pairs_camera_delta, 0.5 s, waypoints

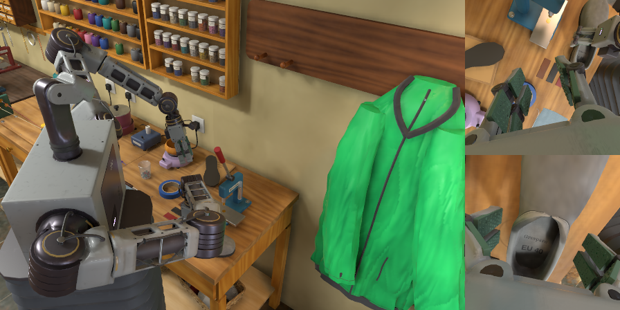R -151 299 1490, -2 83 56, -50 48 -72, 112. L -191 2 1535, 24 87 42, 6 42 -90, 50. Camera 2002, 2 -82 -57

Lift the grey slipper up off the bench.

R: position x=-1 y=+20 z=+14 rotation rx=+0.2 ry=+0.0 rz=-0.2 | L: position x=+44 y=-70 z=-77 rotation rx=-4.1 ry=+12.9 rz=-1.7
